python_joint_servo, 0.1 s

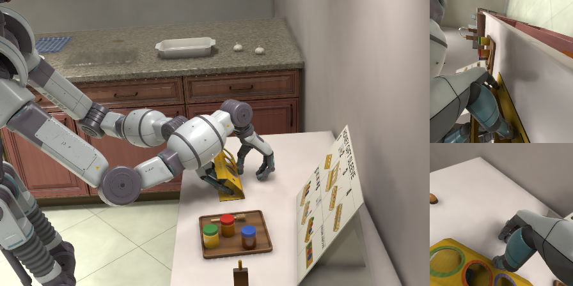R joints 49 19 -28 79 25 -89 31, 781 -174 892, -28 10 -95, 95 -13 -29, 46, tips 21 23 154, 30 89 155, 6 89 154. L joints 42 13 -53 93 32 -44 -62, 690 -182 878, 75 -10 -65, 14 99 2, 74, tips 23 6 153, 23 -123 155, 9 -55 93. Torso joints 555. Camera 331 -1685 1815, 19 87 -45, 97 -25 -7
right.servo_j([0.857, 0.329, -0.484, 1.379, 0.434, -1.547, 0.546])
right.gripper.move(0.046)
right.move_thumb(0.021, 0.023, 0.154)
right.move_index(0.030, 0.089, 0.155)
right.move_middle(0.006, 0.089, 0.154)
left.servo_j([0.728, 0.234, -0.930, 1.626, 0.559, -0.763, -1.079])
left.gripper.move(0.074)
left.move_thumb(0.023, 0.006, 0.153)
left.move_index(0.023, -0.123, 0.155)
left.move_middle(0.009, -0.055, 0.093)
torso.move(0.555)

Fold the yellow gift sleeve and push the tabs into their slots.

right.servo_j([0.861, 0.330, -0.486, 1.382, 0.429, -1.540, 0.544])
right.gripper.move(0.061)
right.move_thumb(0.020, 0.009, 0.154)
right.move_index(0.030, 0.089, 0.154)
left.servo_j([0.736, 0.239, -0.936, 1.585, 0.614, -0.730, -1.105])
left.gripper.move(0.059)
left.move_thumb(0.037, -0.005, 0.155)
left.move_index(0.026, -0.114, 0.157)
torso.move(0.553)
